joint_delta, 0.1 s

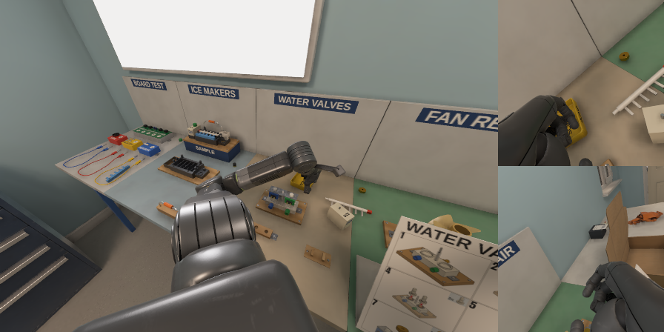R joints 79 11 -59 95 23 -84 120, 607 57 333, 49 66 -57, 80 -60 0, 19, tips 17 23 106, 17 71 108, 6 43 74, -10 40 66, -21 39 59. L joints -2 54 17 123 36 -91 49, 393 457 100, 4 -6 -100, -81 -58 0, 27, tips 16 -18 106, 17 -75 108, 6 -44 74, -10 -40 66, -21 -39 59. Torso joints 295. Base. Head 72 38. Camera 37 85 578, 22 75 -62, 95 -30 -4

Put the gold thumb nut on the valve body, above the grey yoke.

R498501500500500502500501t500500500m500500500r500500500l501500499 L678495330391487536460501t500500500i500500500m500500500r500500500l500500500 T501 B500500500 E500500
